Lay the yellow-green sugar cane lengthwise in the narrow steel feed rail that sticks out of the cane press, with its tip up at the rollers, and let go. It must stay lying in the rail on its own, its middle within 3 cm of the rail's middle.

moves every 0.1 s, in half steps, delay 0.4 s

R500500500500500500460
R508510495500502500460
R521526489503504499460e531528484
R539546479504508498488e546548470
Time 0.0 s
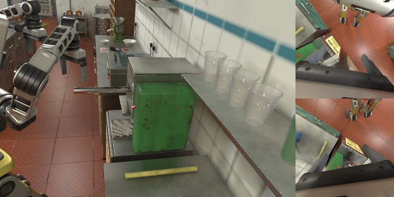C528 R430601483500600500417500555110e417574418 L379593520500600500417500555110e314566535

R553564471505512496500e538554460
R559574468506512494500e525556455
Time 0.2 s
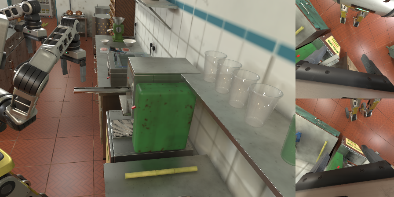C528 R430601483500600500417500555086e417574418 L379593520500600500417500555110e314566535

R562576467506512494500e526562457
R565576467505514496500e531570460
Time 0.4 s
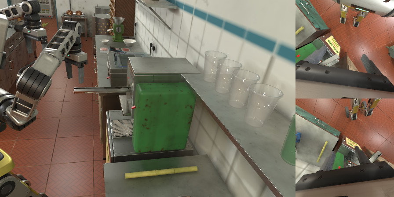C528 R433605482500600501418500557060e419577417 L378593520500600500417500555110e314566535

R566578468506516494500e529574464
R565578469506514494500e524574468
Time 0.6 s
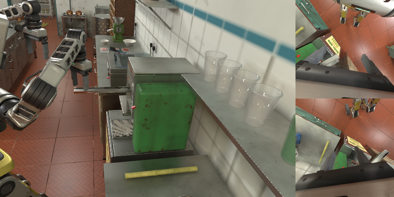C528 R439613478502600503421500561060e424583412 L379593520500600500417500555110e314566535

R564576471504514493500e515568472
R568576473504514493500e504552474
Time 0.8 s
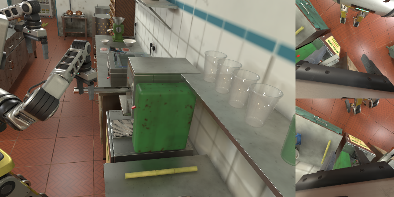C528 R448623474504600506425500566060e429594405 L379593520500600500417500555110e314567535

R569576474504516493500e491530476
R571576475504516493500
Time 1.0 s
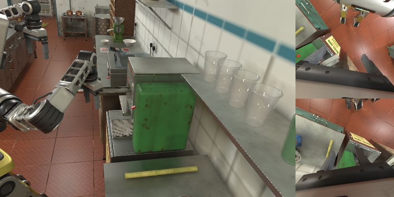C528 R454630471506600507427500569060e430598403 L379593520500600500417500555110e314566535

R573574476505516491500
R575574480505518491500
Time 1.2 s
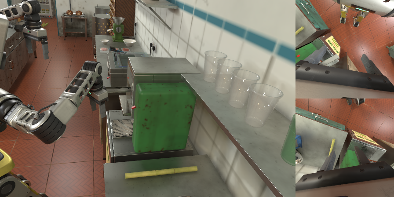C528 R460638469509599509431500572060e432606400 L379593520500600500417500555110e314567535

R579572482505518491500
R580572488505518491500
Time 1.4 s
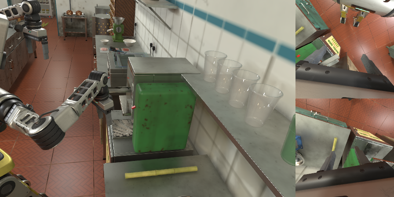C528 R468646466511599510435500576060e432610398 L379593520500600500417500555110e314566535

R581572490505518489500
R582570496505518489500
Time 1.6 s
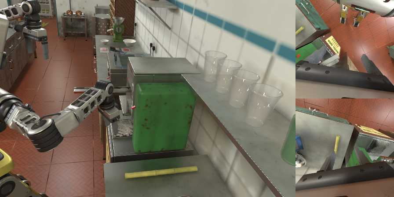C528 R476655464515598512440500580060e431611397 L379593520500600500417500555110e314567535

R584566500505520489500
R587566504505520489500
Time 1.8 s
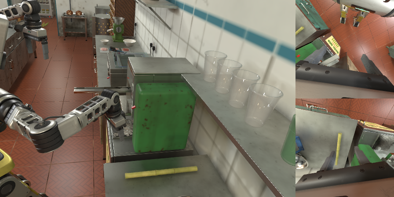C528 R484663463518598513445499584060e432612397 L379593520500600500417500555110e314567535

R588564509505520489500
R589562512505520489500
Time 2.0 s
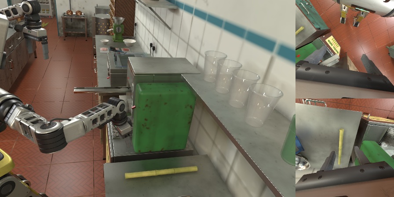C528 R493671462522597513450500587060e434614399 L379593520500600500417500555110e314567535

R589560515505522489500
R584554516502520489500
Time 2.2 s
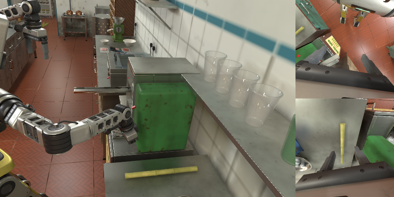C528 R502678463527596513457500590060e438618401 L379593520500600500417500555110e314566535

R575548515502518489500
R560538513503514490500
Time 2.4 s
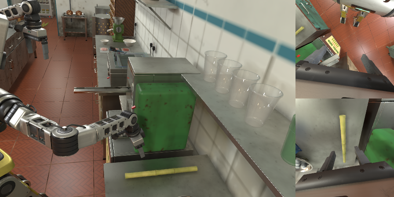C528 R511685464531594512463500593060e443623405 L379593520500600500417500555110e314566535

R544528508501512494500
R528514503500508496500
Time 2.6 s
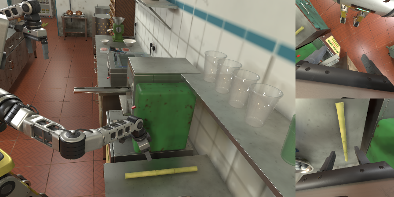C528 R520692466535593511470500595060e447631410 L379593520500600500417500555110e314566535

hold
R504500498
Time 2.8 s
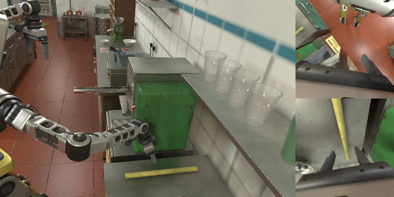C528 R529698469539591510476500597060e451641419 L379593520500600500417500555110e314566535

hold
hold
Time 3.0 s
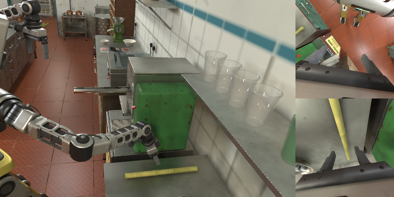C528 R532700469540591509479500598060e452643421 L379593520500600500417500555110e314566535

R500500500
R502504501
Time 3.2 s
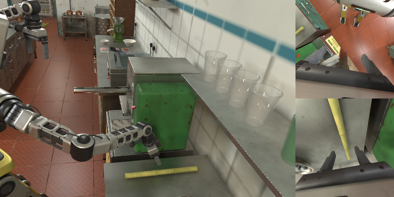C528 R532700469541591509480500598060e452644422 L379593520500600500417500555110e314566535

R512526503
R523552505
R526574507
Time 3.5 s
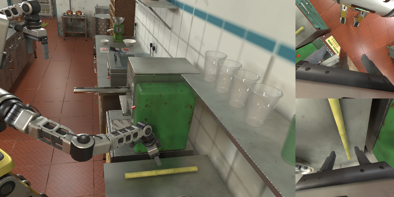C528 R533700469541591509480500598060e452644422 L379593520500600500417500555110e314567535

R523582505
R515574502
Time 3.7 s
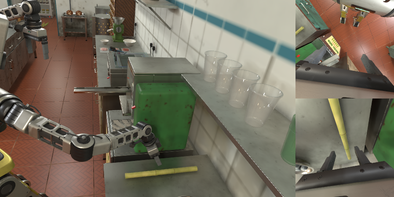C528 R533700469541591509480500598060e452644422 L379593520500600500417500555110e314567535

R509558501
R504540500
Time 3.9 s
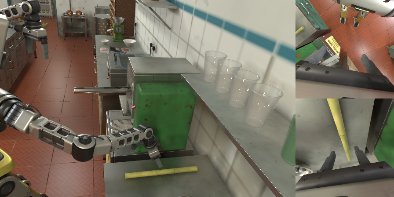C528 R535705470541591509480500598060e453648426 L379593520500600500417500555110e314567535

R502524501
R500510500
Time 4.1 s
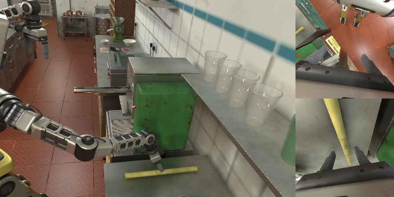C528 R538714470541591509480500598060e453652431 L379593520500600500417500555110e314567535

hold
hold
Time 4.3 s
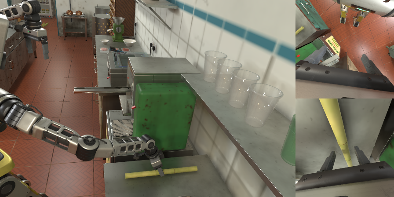C528 R539721471541591509480500598060e453655434 L379593520500600500417500555110e314567535

R500500500500500500460
R500500500500500500460
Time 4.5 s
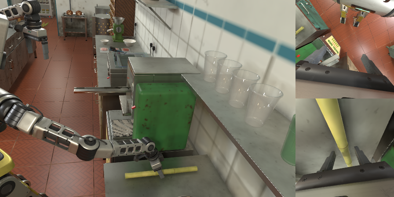C528 R539724471541591509480500598060e453657436 L379593520500600500417500555110e314567535

R500500500500500500460
R500500500500500500490
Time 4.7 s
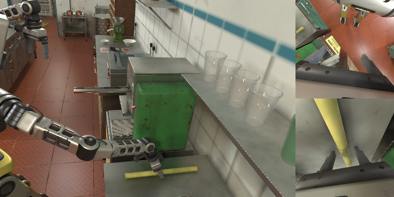C528 R539724471541591509480500598060e453657436 L379593520500600500417500555110e314567535

R500500500500500500490
R500500500500500500490
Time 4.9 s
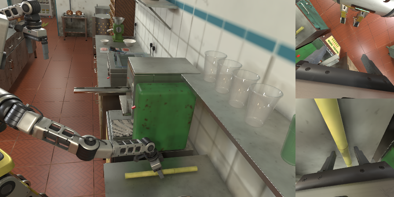C528 R539724471541591509480500598042e453657436 L379593520500600500417500555110e314567535

hold
hold
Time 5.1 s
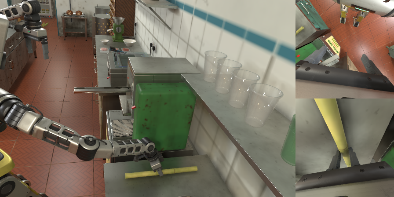C528 R539724471541591509480500598026e453657436 L379593520500600500417500555110e314567535

hold
hold
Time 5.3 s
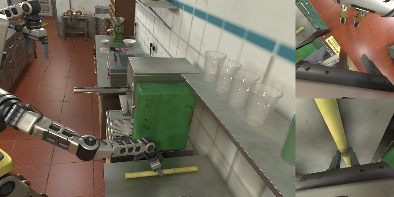C528 R539724471541591509480500598026e453657436 L379593520500600500417500555110e314567535

R500484500
R498464499
R488438504500502500500
R473420509501506498500 L497500501
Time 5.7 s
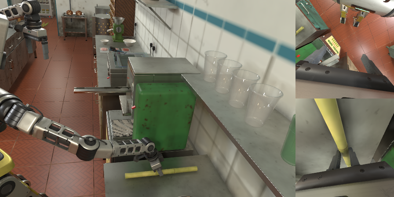C528 R539724471541591509480500598026e453657436 L379593520500600500417500555110e314567535

R453416516501510498500 L491500511e495504516
R435422519500514500500 L484500523e490508532
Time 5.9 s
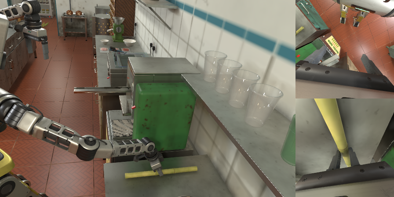C528 R539723471541591509480500598026e453656435 L379593520500600500417500555110e314567535

R424430522500516500500 L476500535
R418436523500516500500 L469500544
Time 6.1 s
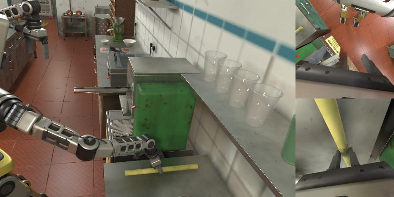C528 R538717471541591508480500598026e453653432 L379593520500600500417500555110e314567535

R414444523502514501500 L461500553
R411448523502514501500 L458500561
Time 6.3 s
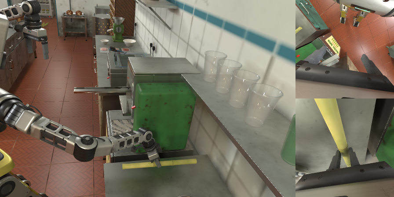C528 R531706473542590506485500599026e452646423 L378593522500600500417500555110e313567538

R408452524499514502500 L458500561
R409454527499514502500 L461500556e462508524
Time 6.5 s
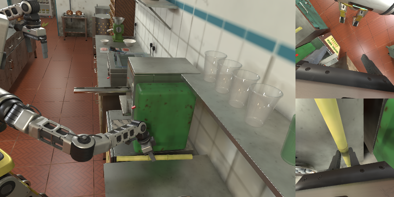C528 R525701475543590504490500600026e452643421 L376593525500600500417500555110e311568540

R409456531502514501500 L468500546e468506518
R409458534502514501500 L474498536e476506516
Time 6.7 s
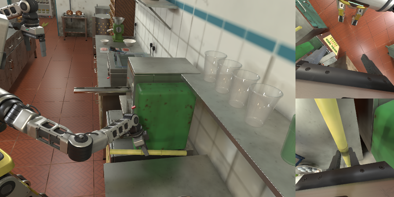C528 R516694477543590502496500600026e450640417 L372593530500600500417500555110e307568544

R410458537500512500500 L481500528e483504513
R411458539500512500500 L487500522
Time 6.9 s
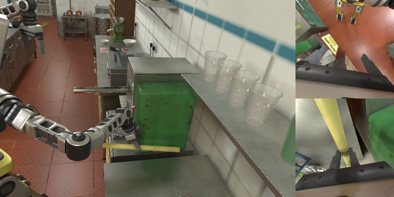C528 R504688480542591498502501600026e450637415 L366593538500600500417500555110e301570549

R411458542500512500500
R414460541500512500500e521526562 L498500503
